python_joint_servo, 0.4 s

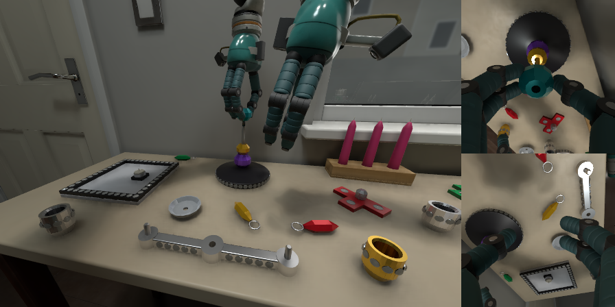R joints 114 54 -74 116 96 -77 -76, 432 -21 151, 5 19 -98, -96 28 1, 47, tips 0 -33 145, 12 31 146, -12 31 146. L joints 134 41 -104 75 -61 77 23, 573 52 166, -2 0 -100, 86 -51 -1, 28, tips 0 23 145, 12 -22 146, -12 -24 147. Torso joints 395. Base. Head 10 20. Camera 189 16 201, 93 16 -34, 17 -98 0
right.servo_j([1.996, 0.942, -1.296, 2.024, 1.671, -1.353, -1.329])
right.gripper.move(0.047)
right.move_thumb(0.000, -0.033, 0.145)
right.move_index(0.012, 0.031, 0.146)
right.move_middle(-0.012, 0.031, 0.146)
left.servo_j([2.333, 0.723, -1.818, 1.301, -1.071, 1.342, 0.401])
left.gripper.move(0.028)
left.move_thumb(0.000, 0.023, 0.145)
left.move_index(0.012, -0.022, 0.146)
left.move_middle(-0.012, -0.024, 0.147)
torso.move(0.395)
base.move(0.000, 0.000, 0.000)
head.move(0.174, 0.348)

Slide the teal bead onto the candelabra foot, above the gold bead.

right.move_thumb(0.000, -0.033, 0.146)
right.move_index(0.012, 0.031, 0.147)
left.servo_j([2.325, 0.722, -1.821, 1.306, -1.077, 1.332, 0.405])
left.gripper.move(0.013)
left.move_thumb(0.000, 0.010, 0.140)
left.move_index(0.012, -0.012, 0.143)
left.move_middle(-0.012, -0.013, 0.144)
